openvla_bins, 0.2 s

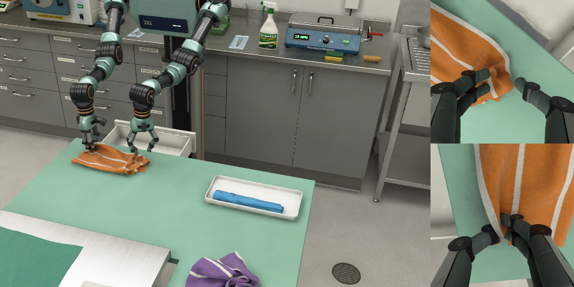R -484 13 1815, 6 87 48, -28 48 -83, 0, tips 0 -4 145, 12 1 146, -12 3 148. L -279 21 1748, -8 84 54, 95 -9 28, 33, tips 0 26 145, 12 -25 147, -12 -25 147. Base. Camera 1884, 1 -84 -55

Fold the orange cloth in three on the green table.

128 128 128 128 128 128 0 128 128 128 128 128 128 128 128 128 129 125 126 130 115 119 69 128 128 128 128 128 128 128 128 128 128 128 128
